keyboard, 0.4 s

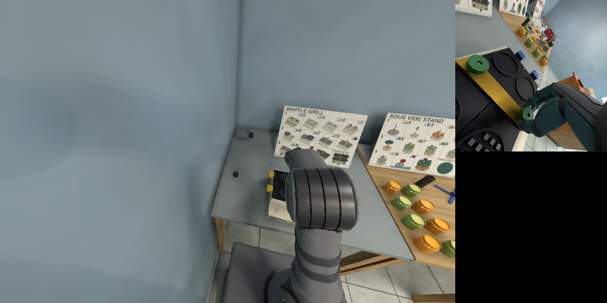R 330 583 308, -7 99 -13, 94 2 -34, 20, tips 12 21 104, 20 53 106, 6 54 105. Base. Camera 694, 0 71 70, 100 0 0

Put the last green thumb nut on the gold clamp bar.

> e9 x15
